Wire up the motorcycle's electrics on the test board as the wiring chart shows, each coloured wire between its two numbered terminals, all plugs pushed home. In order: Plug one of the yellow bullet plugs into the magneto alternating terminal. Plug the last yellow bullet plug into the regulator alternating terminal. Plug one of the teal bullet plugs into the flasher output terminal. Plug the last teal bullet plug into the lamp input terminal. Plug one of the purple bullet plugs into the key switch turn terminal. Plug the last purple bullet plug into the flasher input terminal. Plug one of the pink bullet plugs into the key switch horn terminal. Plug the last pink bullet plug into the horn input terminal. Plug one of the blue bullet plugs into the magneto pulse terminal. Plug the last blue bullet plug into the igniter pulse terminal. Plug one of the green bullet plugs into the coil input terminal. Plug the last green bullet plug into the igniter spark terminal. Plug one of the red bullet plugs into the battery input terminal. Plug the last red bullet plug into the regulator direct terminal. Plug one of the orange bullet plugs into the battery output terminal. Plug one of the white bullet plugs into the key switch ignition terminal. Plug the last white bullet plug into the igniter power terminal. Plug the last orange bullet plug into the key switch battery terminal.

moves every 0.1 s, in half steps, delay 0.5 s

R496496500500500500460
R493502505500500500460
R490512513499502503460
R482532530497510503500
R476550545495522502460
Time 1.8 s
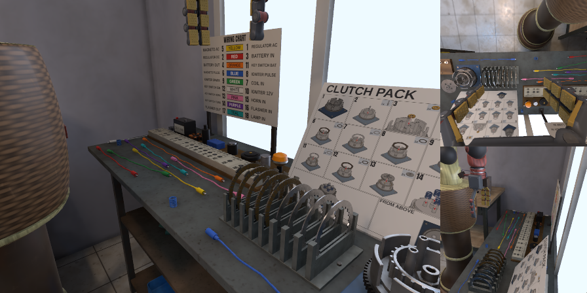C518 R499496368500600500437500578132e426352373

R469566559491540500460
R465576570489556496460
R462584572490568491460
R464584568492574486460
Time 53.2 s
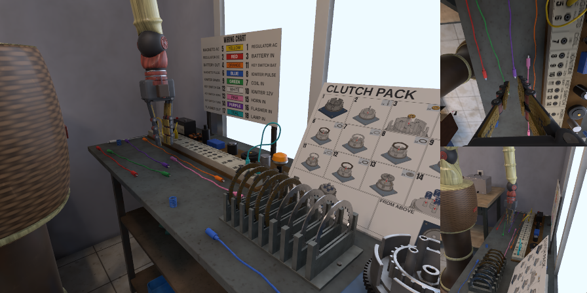C518 R451561452504600491580502560020e431391440

hold
hold
hold
R501498493
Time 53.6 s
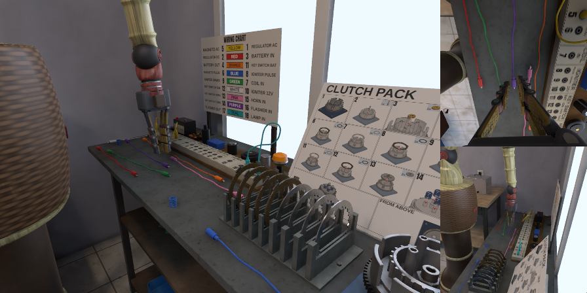C518 R449568456507599491576500565020e428397443

hold
hold
hold
R499508498
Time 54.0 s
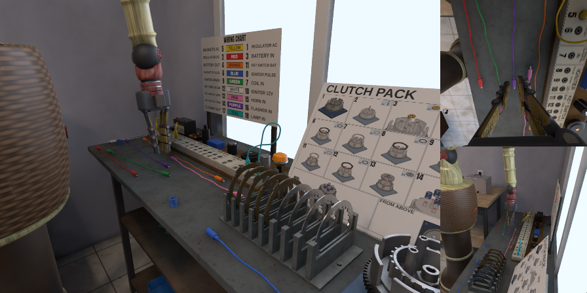C518 R449568455507599492576500565020e428397443

R501520497500498500500
R500534496
R503540497
R501538497502500499500
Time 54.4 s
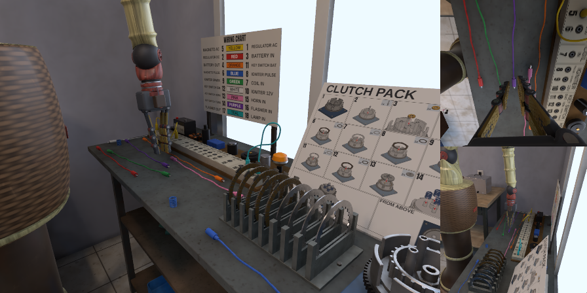C518 R449568455507599492576500565020e428397442

R499528498
R499514498
R498506496
R498502496500500500480
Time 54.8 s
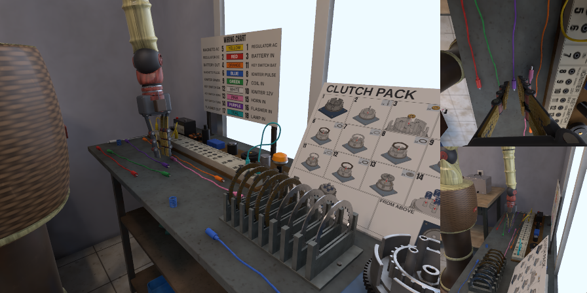C518 R449572455507599492576501565020e429401443

hold
hold
hold
R498502496
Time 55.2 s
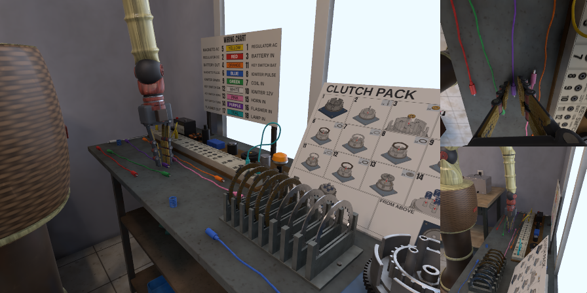C518 R449579455507599492576500565020e430407444

hold
hold
hold
hold
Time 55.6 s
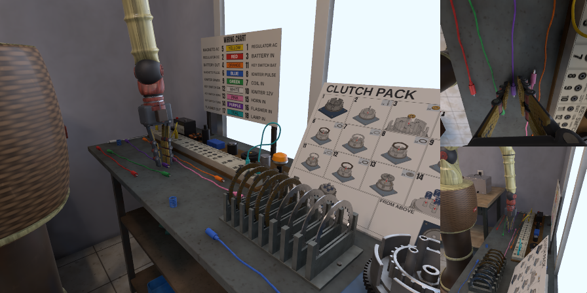C518 R449579455507599492576500565020e430408444

hold
R498488490
R497472484498502501500
R502448471496508502500e501460478
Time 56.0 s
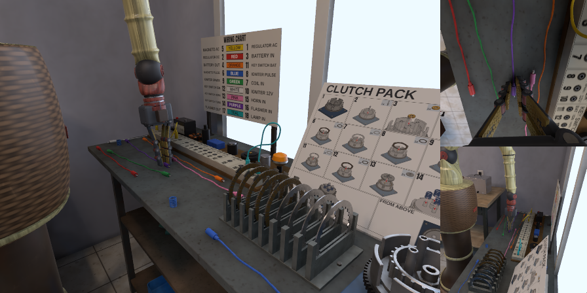C518 R450579455507599492576500565011e430408444

R506434454493516505500
R509428437491530515500
R511434425491544524500
R512450427493552534500
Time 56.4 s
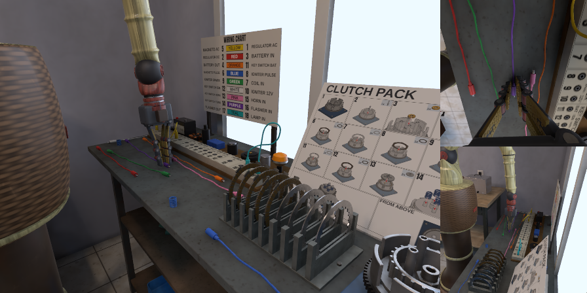C518 R449579455507599492576500565011e430407443

R510466434500556539500
R507476442510560543500
R508480444521564543500
R508482448531568541500
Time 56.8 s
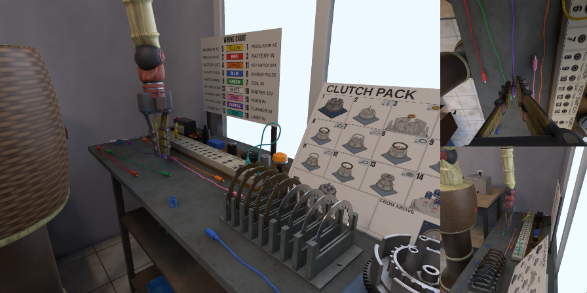C518 R450567447502599488583505556011e432396438

R512484453540568537500
R516486458544568531500
R518488461548570525500
R520488465547570517500
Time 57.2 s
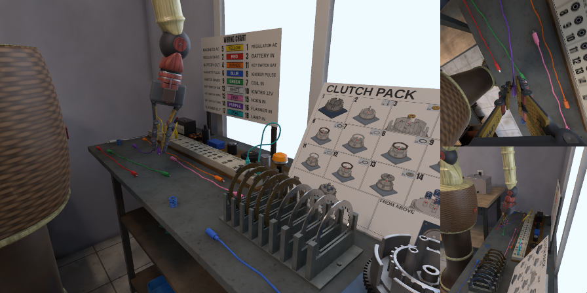C518 R453559434473596493594528522011e447391424

R524488470548570510500
R532488477546570501500
R535488485548568494500
R541488499544566485500
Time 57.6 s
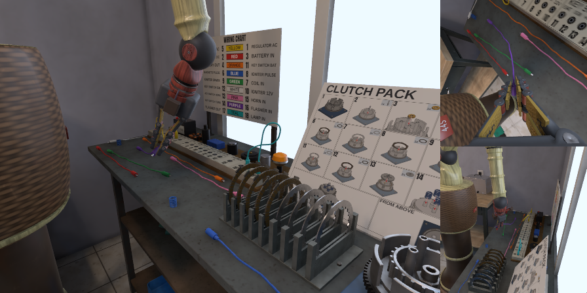C518 R455556424455583533586551489011e461397397

R547490517539566474500
R549492533530564463500
R549494542518560453500
R550496550503552442500
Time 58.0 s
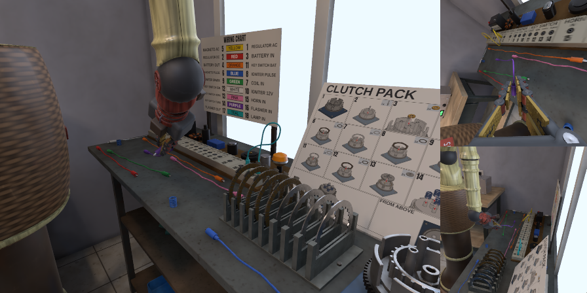C518 R460554419475562575570564470011e464408369

R548500555488546433500
R548508560478536431500
R550516563475528432500
R552524564478518444500
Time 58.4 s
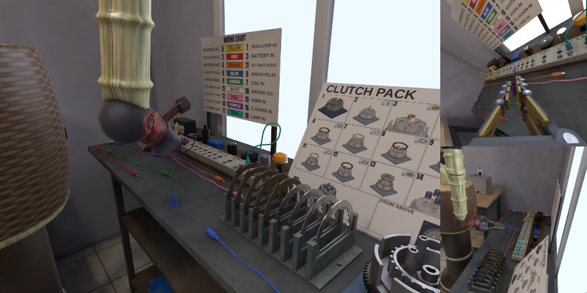C518 R470553421520539590565564458011e461421359

R548530560483512457500
R540528546491506474500
R526524530
R514514516498500496500
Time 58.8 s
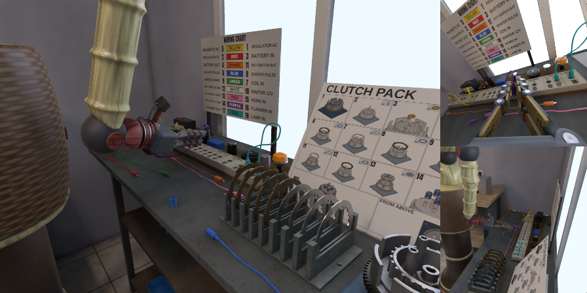C518 R481553432560525576570531435011e459434381

Re488506507
R498498501
hold
hold
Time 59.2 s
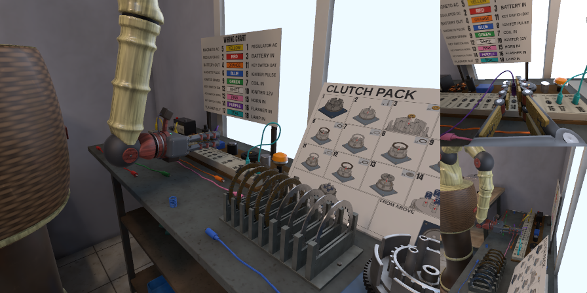C518 R491560444572512568569501427011e455448401

R500498500
hold
R499498503
hold
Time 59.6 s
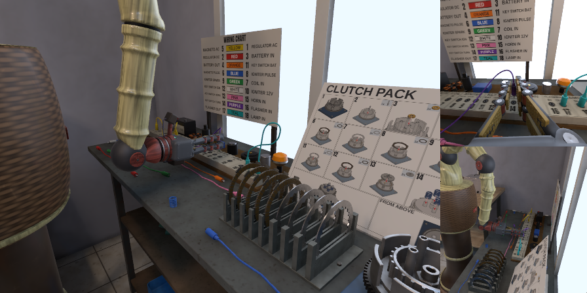C518 R493562446572512568569499427011e454450403

hold
hold
R497500499
R497506499
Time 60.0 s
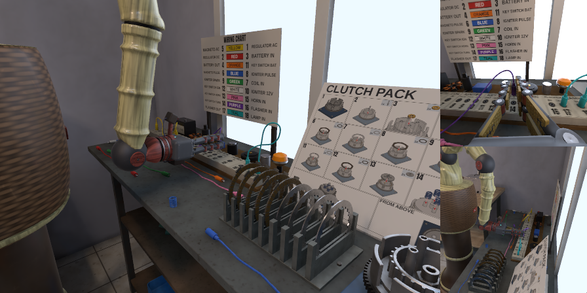C518 R493562447572512568569499427011e454450403

R497510499
R497512499
R497512497
R497510497
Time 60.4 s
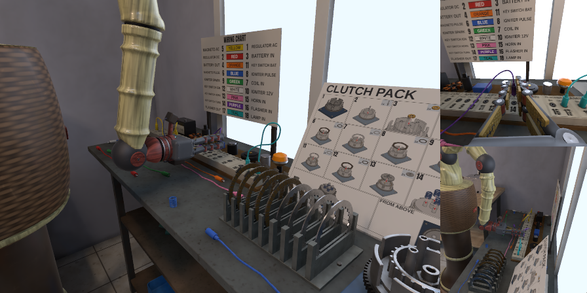C518 R493562447572512568569499427011e454450403

R499508498
R498508501
R496510500
R495512498
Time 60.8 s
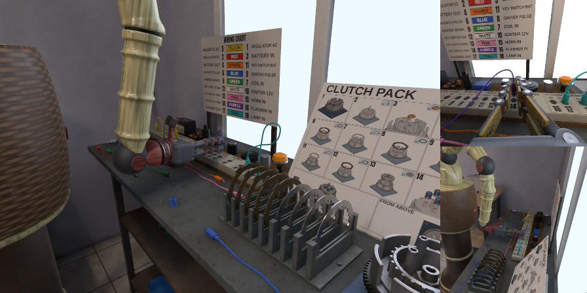C518 R493565447572512568569499428011e454452403

R492516497
R492520497
R492522497
R492520497
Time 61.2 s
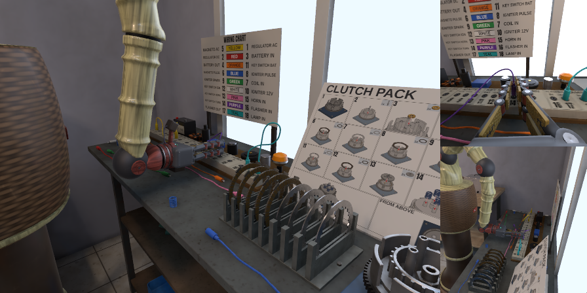C518 R493567447572511568569499427011e454455403

hold
hold
R495504498
R497498499
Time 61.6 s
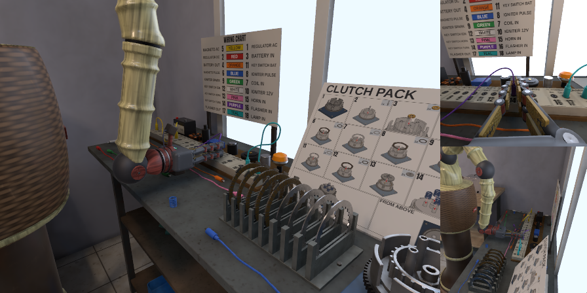C518 R493569447572510568569499427011e453458403

hold
hold
R497496499500500500500
hold
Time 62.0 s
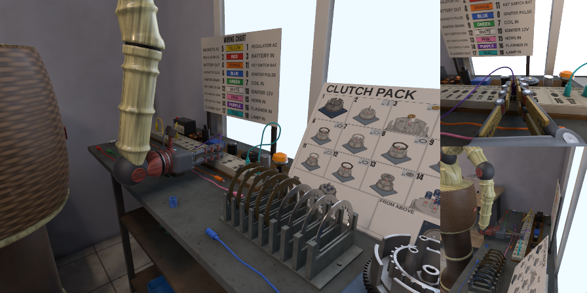C518 R493570447572509569569499428011e453460403

hold
hold
R497496499500500500510
R497496499500500500505
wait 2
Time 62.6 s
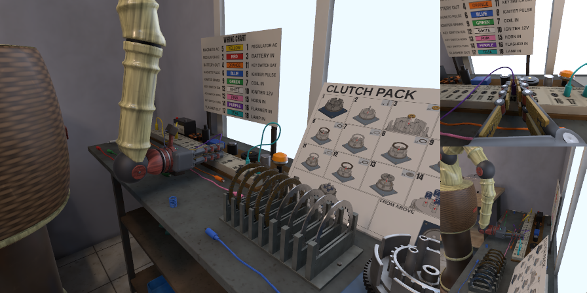C518 R493569447572511568569499427011e453458403

hold
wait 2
R490494491
R479492481
R459482466496498502500
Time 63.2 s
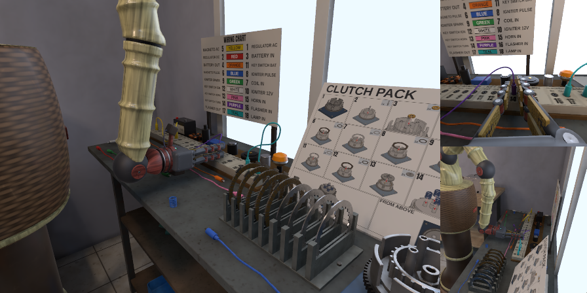C518 R493569447572512568569499427016e453458403

R440472454493494503504
R426460452484484498500
R420456461473472494500
R427456482465454485500
R434462503458440475500
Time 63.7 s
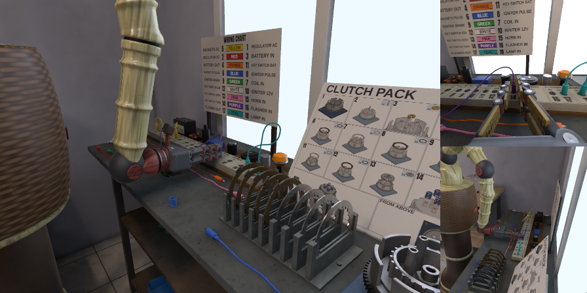C518 R490569445572512568569499427016e453457402

R447470519458428464500
R454476529459424457500
R461480535462420449500
R461484537465418445500
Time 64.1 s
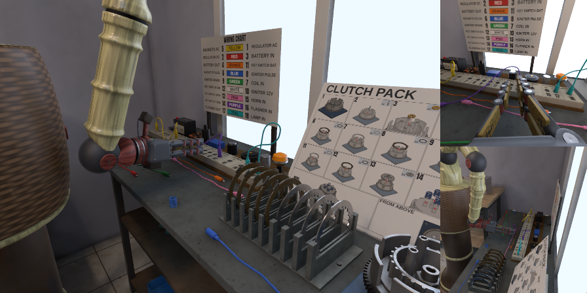C518 R475561436563521575578489438017e454447389

R467488534471418443500
R470490531474418441500
R472492530476416441500
R474490531478416440500
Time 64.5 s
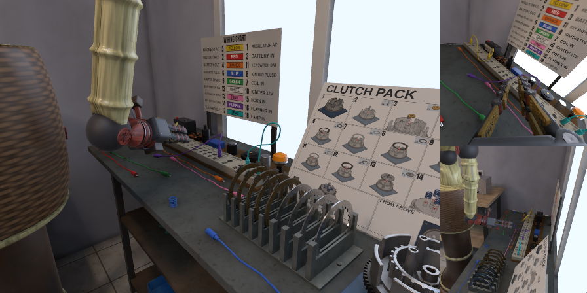C518 R465556440530533589589455487020e454430379

R473492529482414440500
R473494529485412441500
R477494528487412440500
R478494529491412440500
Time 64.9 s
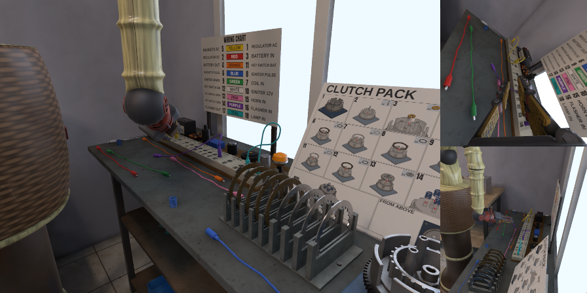C518 R458554447494547588555428542020e453419384

R477494528495410443500
R477496528496408445500
R479496527496408447500
R479498527499406448500
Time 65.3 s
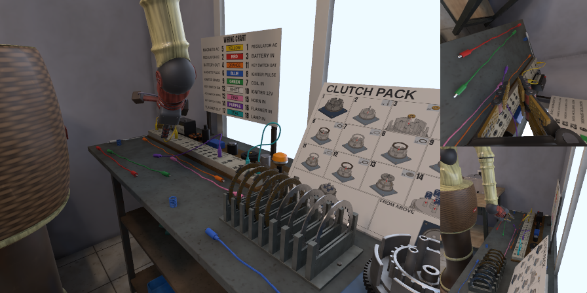C518 R453553452469564570490425565020e449408395

R479498527500404450500
R479498527501402454500
R477502528503402457500
R480506529504402459500
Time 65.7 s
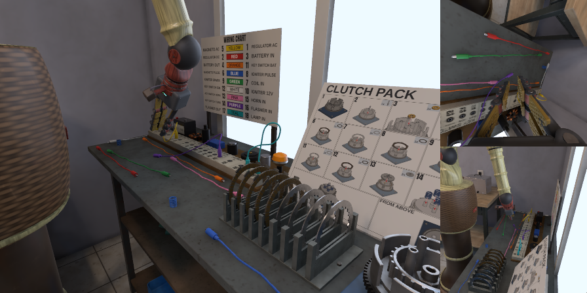C518 R449553458462581544427444539020e441401408

R476514530503404462500
R478524534503408466500
R475538533502422475500
R478546529502440484500
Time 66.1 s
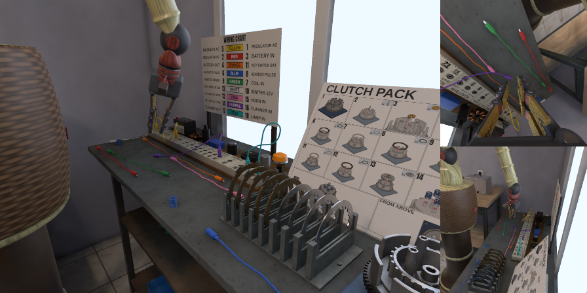C518 R445553464470593520406474478020e430395419

R485544520502464490500
R491534508502484495500
R496518502502496499500
R497504499
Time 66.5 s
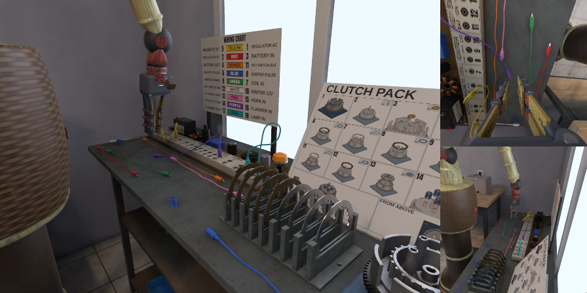C518 R441558471485599507437496423020e420395429

hold
hold
hold
hold
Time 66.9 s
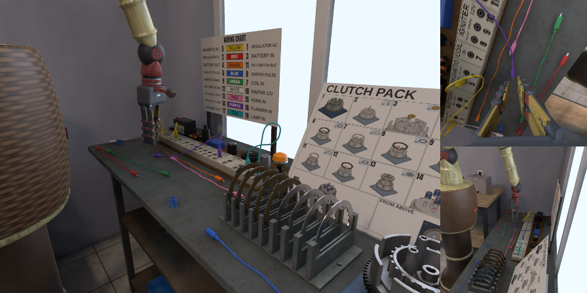C518 R438566475490599504456499410020e417402436

hold
R500496496
hold
hold
hold
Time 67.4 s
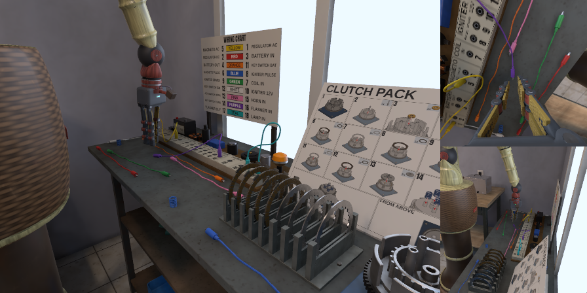C518 R438567475490599504456500410020e417403436

R509506492
R519516487499504498500
R528534483499506498500
R528544485501508497500
R519546487
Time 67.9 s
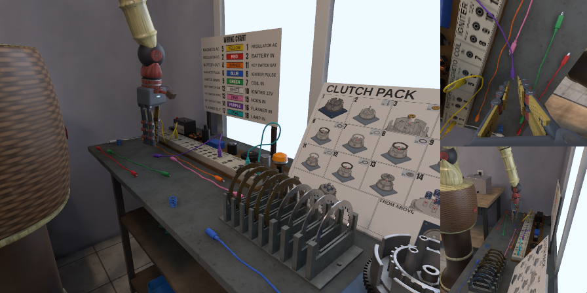C518 R438567475490599505456500410020e418403436

R508536492
R500522496
R499510498
hold
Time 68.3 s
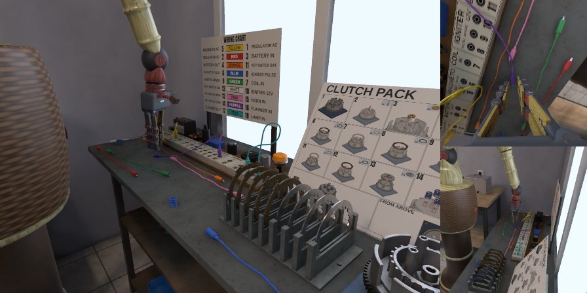C518 R442572473490599504454499411020e420406436

hold
hold
R499500498500502500480
hold
